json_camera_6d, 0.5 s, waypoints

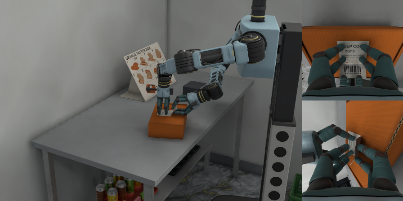R 126 40 2014, -87 39 31, 49 80 35, 16, tips 19 -14 131, 19 18 131, -19 13 131, -19 -16 131. L 63 50 2031, -1 92 38, 16 -38 91, 35, tips 18 26 131, 19 -26 131, -19 -25 132, -19 25 132. Base. Camera 922, 0 -92 -38
{"right": {"position": [0.126, 0.040, 2.014], "rotation": [0.110, -0.454, 0.884, 0.489, 0.799, 0.350], "gripper": 0.016, "thumb": [0.019, -0.014, 0.131], "index": [0.019, 0.018, 0.131], "middle": [-0.019, 0.013, 0.131], "ring": [-0.019, -0.016, 0.131]}, "left": {"position": [0.063, 0.050, 2.031], "rotation": [-0.987, -0.068, 0.146, 0.161, -0.377, 0.912], "gripper": 0.035, "thumb": [0.018, 0.026, 0.131], "index": [0.019, -0.026, 0.131], "middle": [-0.019, -0.025, 0.132], "ring": [-0.019, 0.025, 0.132]}, "base": [0.000, 0.000, 0.000]}

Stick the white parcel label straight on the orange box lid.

{"right": {"position": [0.130, 0.039, 2.014], "rotation": [0.111, -0.455, 0.884, 0.490, 0.798, 0.350], "gripper": 0.025, "thumb": [0.019, -0.018, 0.132], "index": [0.019, 0.024, 0.130], "middle": [-0.019, 0.017, 0.131], "ring": [-0.019, -0.017, 0.131]}, "left": {"position": [0.063, 0.055, 2.032], "rotation": [-0.987, -0.071, 0.144, 0.160, -0.374, 0.913], "gripper": 0.035, "thumb": [0.018, 0.025, 0.132], "index": [0.019, -0.026, 0.131], "middle": [-0.019, -0.029, 0.132], "ring": [-0.019, 0.030, 0.133]}, "base": [0.000, 0.000, 0.000]}
